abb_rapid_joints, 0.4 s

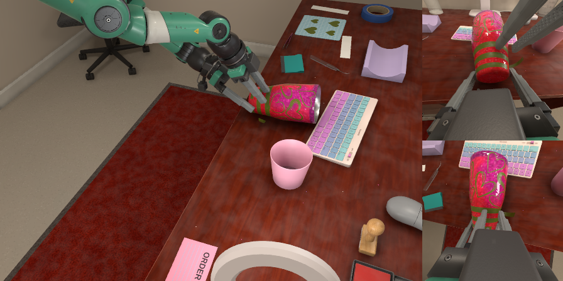R joints -35 38 38 -10 -46 49, 466 94 90, 47 18 -86, -10 -96 -26, 26. L joints -3 5 51 115 -12 -113, 439 131 35, 85 -23 -48, -19 -97 13, 76. Torso joints 446. Base. Camera 538 -650 675, -21 67 -71, 97 23 -7
T_ROB_R: MoveAbsJ [-35.2,37.6,37.8,-9.5,-46.2,49.5], vmax, fine, tool0;
T_ROB_R: g_MoveTo 26.0;
T_ROB_L: MoveAbsJ [-3.2,4.7,51.0,115.5,-11.8,-113.2], vmax, fine, tool0;
T_ROB_L: g_MoveTo 76.4;
Set_torso [445.7];
Set_base [0.0,0.0,0.0];

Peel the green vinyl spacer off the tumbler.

T_ROB_R: MoveAbsJ [-32.6,31.2,49.3,-2.8,-47.6,43.9], vmax, fine, tool0;
T_ROB_R: g_MoveTo 25.7;
T_ROB_L: MoveAbsJ [-3.0,4.6,51.1,115.4,-12.1,-113.0], vmax, fine, tool0;
T_ROB_L: g_MoveTo 66.6;
Set_base [0.0,-0.1,0.0];
